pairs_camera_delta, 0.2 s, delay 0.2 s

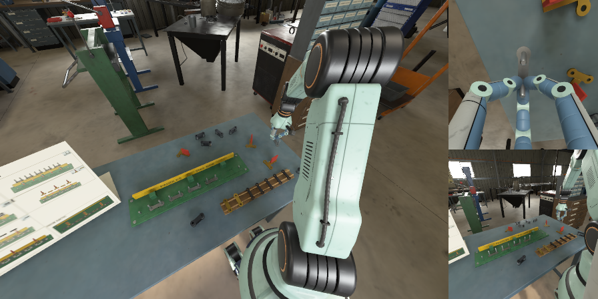R 266 -68 783, 0 61 79, -97 -19 15, 2, tips 0 -10 146, 8 4 145, -8 4 145. Base. Head -28 52. Camera 643, 0 -62 -79

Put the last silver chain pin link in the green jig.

position x=+0 y=-3 z=-3 rotation rx=-0.1 ry=+0.0 rz=+0.0 grip=-2 thumb thumb_x=+0 thumb_y=+7 thumb_z=-3 index index_x=-10 index_y=-5 index_z=-6 middle middle_x=+10 middle_y=-6 middle_z=-6 | base forward=+0 left=+0 turn_left=+0.0
